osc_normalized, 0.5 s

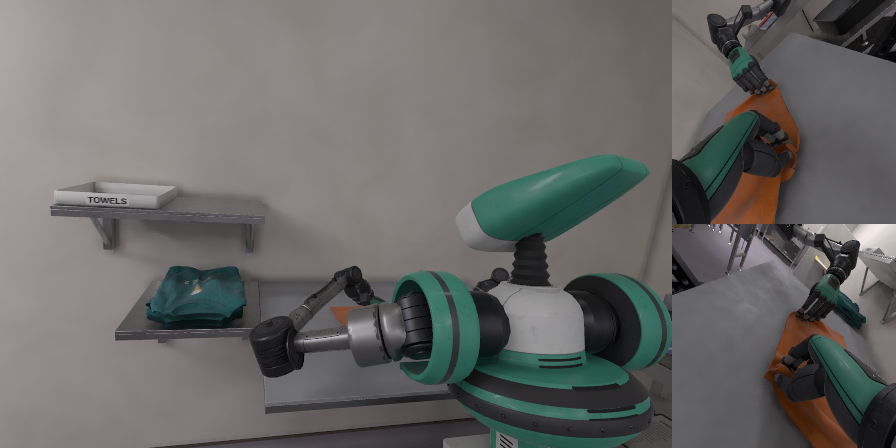R 441 -112 843, -2 11 -99, 0 99 11, 1, tips 18 43 122, 20 61 126, 4 59 125, -13 54 122, -28 56 109. L 447 122 840, 0 -11 -99, 0 99 -11, 1, tips 14 -43 122, 22 -60 126, 4 -59 125, -13 -56 121, -27 -57 109. Base. Camera -474 525 1354, 95 -23 -19, -22 -97 9

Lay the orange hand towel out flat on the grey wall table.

[-0.002, -0.088, 0.009, 0.000, 0.000, 0.000, 0.50, -0.010, -0.120, 0.027, 0.008, 0.075, 0.011, 0.000, 0.053, 0.011, 0.000, 0.050, 0.000, 0.000, 0.055, 0.000, -0.005, 0.092, 0.007, 0.000, 0.000, 0.000, 0.50, -0.004, 0.119, 0.026, 0.003, -0.072, 0.011, -0.001, -0.046, 0.005, 0.000, -0.039, 0.000, 0.001, -0.047, 0.000, 0.000, 0.000, 0.000]
